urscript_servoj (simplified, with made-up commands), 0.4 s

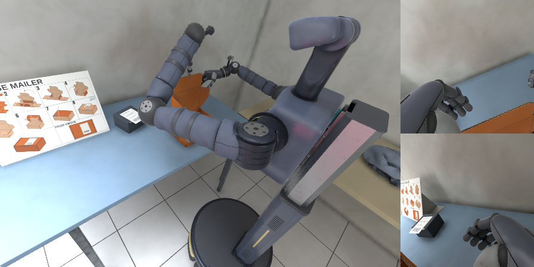R joints 43 50 -33 84 109 -57 14, 594 -214 188, -18 83 -53, 98 21 1, 50, tips 15 14 125, 21 80 126, 4 80 125, -13 80 122, -28 82 109. L joints 80 17 -49 101 54 -103 67, 551 2 340, -3 -27 -96, -100 4 2, 36, tips 15 -21 124, 21 -72 125, 4 -72 126, -12 -73 122, -28 -75 109. Torso joints 671. Base. Camera -30 614 703, 43 -62 -65, -73 -67 15
right: servoj([0.7475, 0.8797, -0.5788, 1.4700, 1.9080, -0.9966, 0.2491])
right: rq_move(121)
right: set_thumb([0.015, 0.014, 0.125])
right: set_index([0.021, 0.080, 0.126])
right: set_middle([0.004, 0.080, 0.125])
right: set_ring([-0.013, 0.080, 0.122])
right: set_little([-0.028, 0.082, 0.109])
left: servoj([1.3986, 0.2959, -0.8466, 1.7560, 0.9463, -1.7999, 1.1757])
left: rq_move(158)
left: set_thumb([0.015, -0.021, 0.124])
left: set_index([0.021, -0.072, 0.125])
left: set_middle([0.004, -0.072, 0.126])
left: set_ring([-0.012, -0.073, 0.122])
left: set_little([-0.028, -0.075, 0.109])
set_torso([0.671])
set_base([0.000, 0.000, 0.0000])

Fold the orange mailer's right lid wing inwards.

right: set_middle([0.004, 0.079, 0.125])
right: set_ring([-0.013, 0.081, 0.122])
left: servoj([1.4013, 0.3098, -0.9110, 1.7740, 0.9404, -1.7680, 1.2156])
left: rq_move(159)
set_base([0.000, 0.000, 0.0001])
